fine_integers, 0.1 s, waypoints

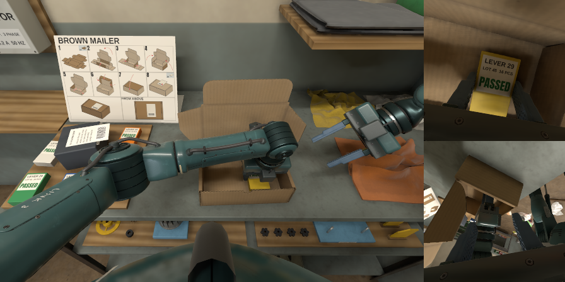R 428 -266 154, -3 74 -67, -76 -45 -47, 56. L 449 -131 20, 25 1 -97, 4 -100 0, 55. Base. Head 0 46. Camera 110 0 514, 70 0 -72, 0 -100 0
42779,-26644,15417,-21389,9658,4671,5576,44928,-13139,2019,-31115,-643,-4010,5537,0,0,0,-1,7988

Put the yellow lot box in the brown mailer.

42829,-26639,15402,-21472,9657,4631,5576,44925,-13138,2022,-31162,-499,-3937,7037,-28,38,-2,20,7982
